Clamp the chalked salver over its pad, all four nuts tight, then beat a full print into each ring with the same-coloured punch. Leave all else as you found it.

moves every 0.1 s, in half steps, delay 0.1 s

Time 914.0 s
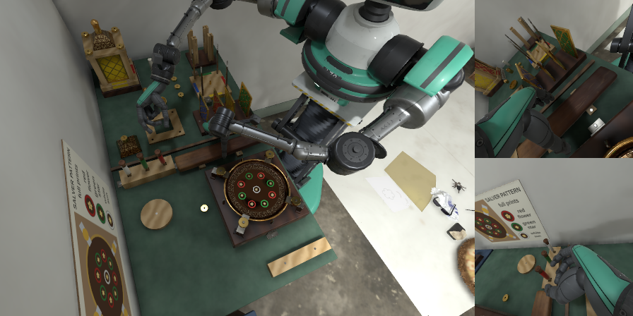C560 R452655365537563432407521468020t513523624i521575625m505540609r490538559l479538555e492610482 L501680370504599484523483404092t515507624i521400626m504399625r488399622l473400605e580622327

L500476500
L500450500
L502428501
L511418487501498503500
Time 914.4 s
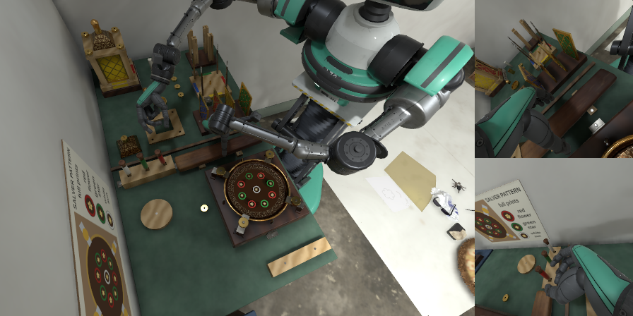C560 R452655365537563432407521468020t513523624i521575625m505540609r490538559l479538555e492610482 L501675370504599484523483404092t515507624i521400626m504399625r488399622l473400605e580620326

L523420467503494503500
L538440441503486503500e550478442
L552464422505482504500e572490433
L560482410507480504500e587502431
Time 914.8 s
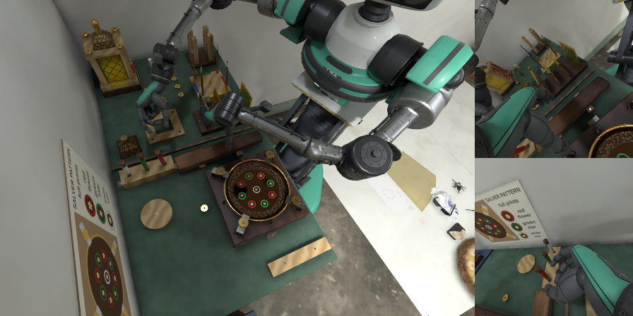C560 R452655365537563432407521468020t513523624i521575625m505540609r490538559l479538555e492609482 L504661365503599485526485405092t515507624i521400626m504399625r488399622l473400605e586615318

L563490407509480505500e593510439
L563492407509480505500e594508448
L563490409507480504500
L561490408507480504500
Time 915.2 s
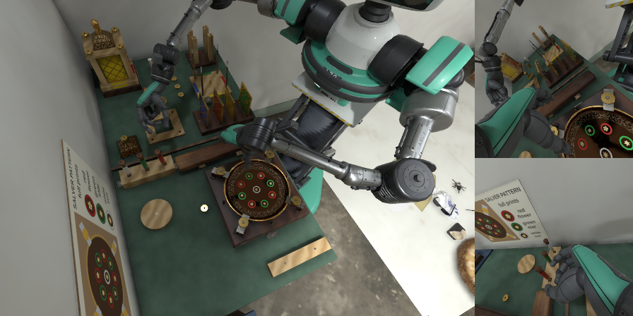C560 R452655364537563432407521468020t513523624i521575625m505540609r490538559l479538555e492610482 L518657345500600491542492410092t515507624i521400626m504399625r488399622l473400605e605616305

L561490408507480504500
L563492407507480504500
L563490407509480505500
L563490407509478505500e585490491
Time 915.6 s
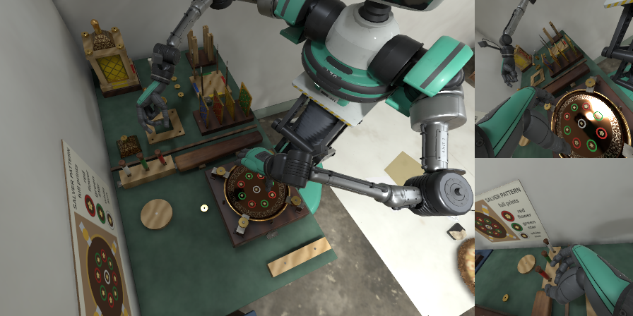C560 R452655365537563432407521468020t513523624i521575625m505540609r490538559l479538555e492610482 L531655326498600496555498416092t515507624i521400626m504399625r488399622l473400605e624617300

L563490409507478504500e579486496
L563490409507480504500e573486500
L563492409507480504500
L563492409507480504500
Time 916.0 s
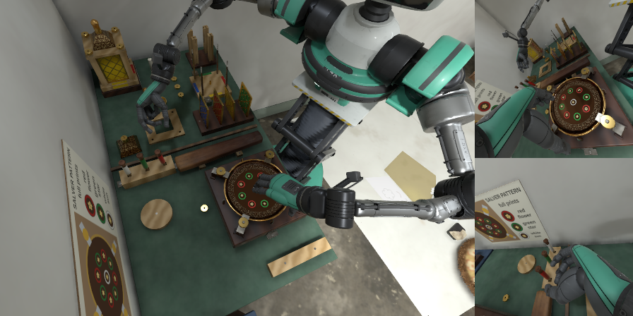C560 R452655365537563432407521468020t513523624i521575625m505540609r490538559l479538555e492609482 L542653310494600500565504424092t515507624i521400626m504399625r488399622l473400605e641615299

L563490409507480504500
L562490411509480505500
L562490411509480505500
L558490416507480504500
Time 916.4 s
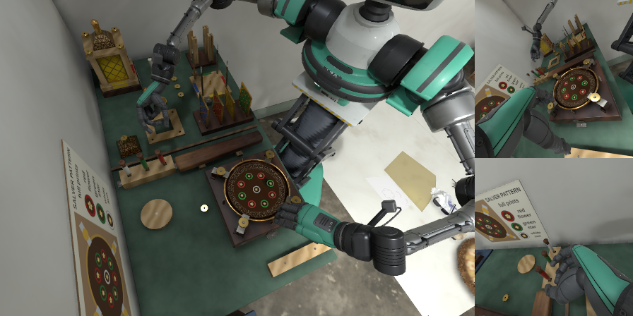C560 R452655365537563432407521468020t513523624i521575625m505540609r490538559l479538555e492609482 L556651289490599505576511436092t515507624i521400626m504399625r488399622l473400605e653613301

L551492426505484504500e527486507
L542494440503486503500
L532494451503490503500
L520496471502494501500
